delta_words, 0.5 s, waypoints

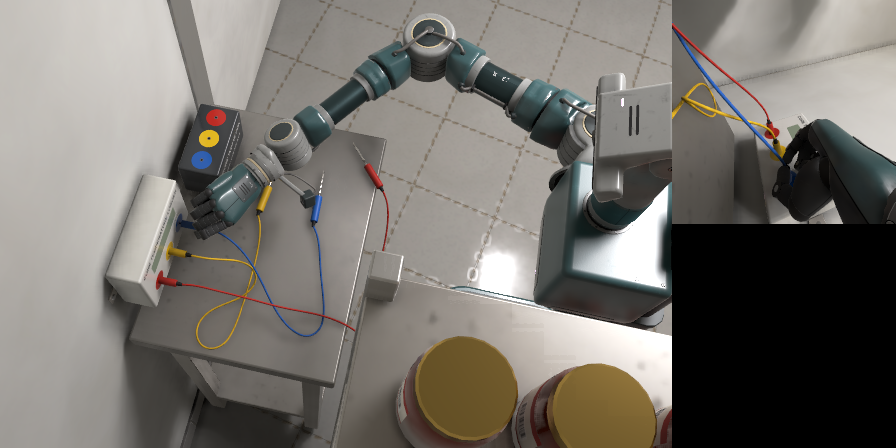R -211 1115 488, -79 56 -25, -15 -58 -80, 0, tips 18 38 105, 19 57 106, 7 44 70, -10 40 63, -21 39 56. Base. Camera 1211, 3 91 41, 100 -3 0

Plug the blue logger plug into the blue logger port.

R left 3 away 1t500503500i501495499m500500494r500500495l500501496 B500500500
